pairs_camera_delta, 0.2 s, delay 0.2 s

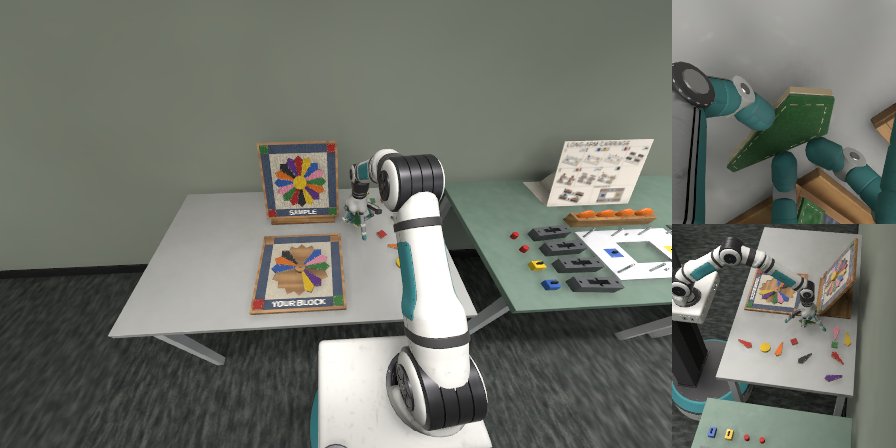R 92 -19 1002, 0 65 76, -100 -6 6, 29, tips 0 -23 133, 106 -34 136, 13 19 133, -12 17 133, -108 -35 134. Base. Camera 797, 0 -66 -75

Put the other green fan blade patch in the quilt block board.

position x=-67 y=+57 z=-57 rotation rx=-0.3 ry=+9.3 rz=+10.4 grip=-4 thumb thumb_x=+0 thumb_y=+2 thumb_z=-1 index index_x=-3 index_y=+1 index_z=+1 middle middle_x=+0 middle_y=-3 middle_z=-1 ring ring_x=+0 ring_y=-1 ring_z=-1 little little_x=+0 little_y=+0 little_z=+0 | base forward=+0 left=+0 turn_left=+0.0
